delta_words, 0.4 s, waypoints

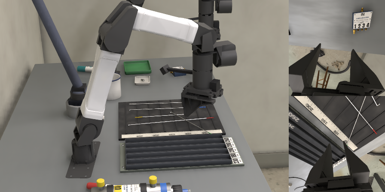R 113 634 1308, 1 100 1, 49 -2 87, 31. L 173 598 1766, 0 100 -4, 5 4 100, 75. Camera 1570, -1 41 91, 100 3 0

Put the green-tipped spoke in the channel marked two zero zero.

R left 24 down 36 away 113 tipnear 1 cw 23 close 9
